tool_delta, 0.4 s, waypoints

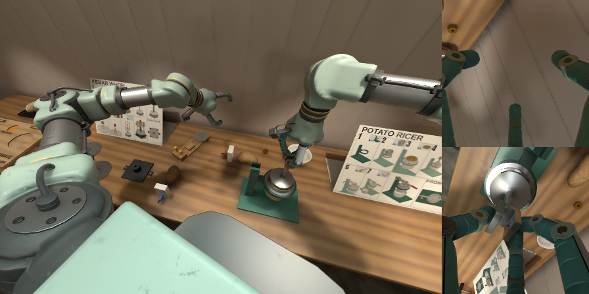R 213 395 311, -1 100 -2, 23 2 97, 19, tips 0 -34 146, 7 5 144, -7 5 143. L -8 400 558, 48 65 59, -78 1 62, 92, tips 0 54 147, 47 -27 147, -47 -27 147. Base. Head 30 49. Camera 683, 0 75 66, 100 0 0

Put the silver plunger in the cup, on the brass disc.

R500501527500500500485t500520492i498488496m502487495 L500500500500500500501t500500500i500500500m500500500 B500500500
